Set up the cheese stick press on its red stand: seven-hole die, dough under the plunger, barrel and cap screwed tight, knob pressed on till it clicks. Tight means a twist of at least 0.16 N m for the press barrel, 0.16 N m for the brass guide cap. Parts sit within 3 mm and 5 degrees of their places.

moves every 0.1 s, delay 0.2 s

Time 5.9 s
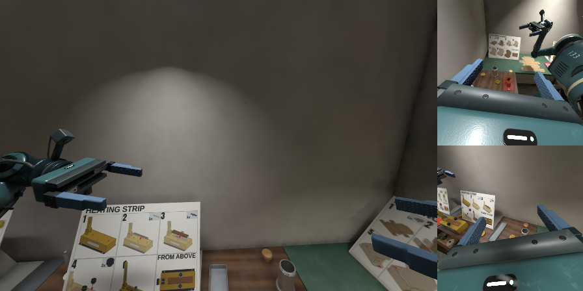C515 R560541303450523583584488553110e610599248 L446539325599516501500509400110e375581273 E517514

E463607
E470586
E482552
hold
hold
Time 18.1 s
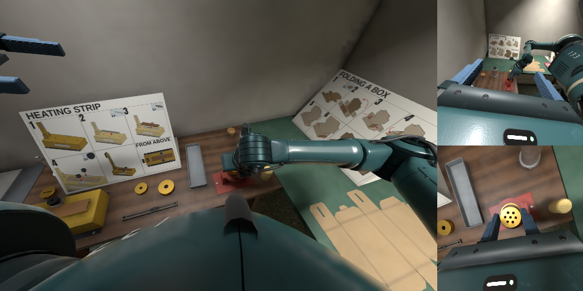C548 R512613324493590544599500514044e591566296 L428527314596516521520509402110e369569248 E506548

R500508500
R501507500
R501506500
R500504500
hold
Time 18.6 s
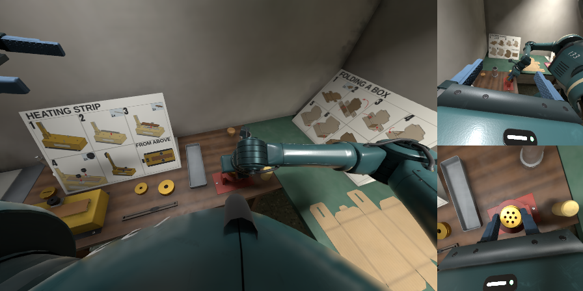C548 R512617324493590544599500515044e591568295 L428527314596516521520509402110e369569248 E506548

hold
R500501500499500500523
hold
hold
R500500500
hold
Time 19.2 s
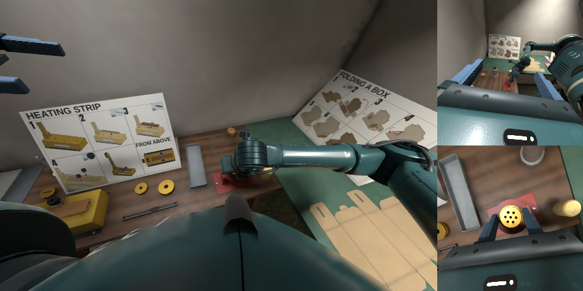C548 R512618324493590543599500515061e591568295 L428527314597516521520509402110e369569248 E506548

hold
R502494498
R506484495
R518481494e517485495
R537485495498501499500
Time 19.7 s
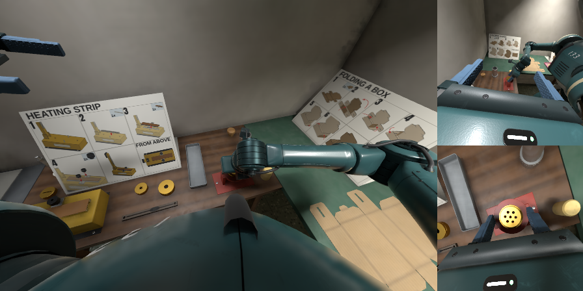C548 R513616324493590543599500515067e592566295 L428527314597515521520509402110e369569248 E506548

R551491496497502499500
R559496498497503500500
R554507501498502500500
R540519505498501499500
R525525507
